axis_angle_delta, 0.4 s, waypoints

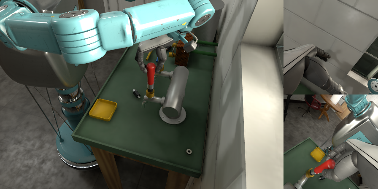R 458 -262 301, 0 2 -100, -98 20 0, 21, tips 15 29 124, 24 64 126, 6 66 125. L 487 -4 550, 36 -86 -35, -92 -38 -1, 96, tips 15 12 123, 21 -106 124, 4 -106 125. Base. Camera 453 -746 704, -4 68 -74, 100 4 -2

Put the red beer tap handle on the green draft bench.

right position: -0.1 -0.1 0.4; rotation: -0.07 0.00 1.00 17.5; gripper: 0.5; thumb: 0.1 1.5 -0.5; index: -0.2 -1.0 -0.3; middle: 0.0 -0.7 -0.3
left position: -0.1 0.0 0.0
base: -0.1 0.0 0.0
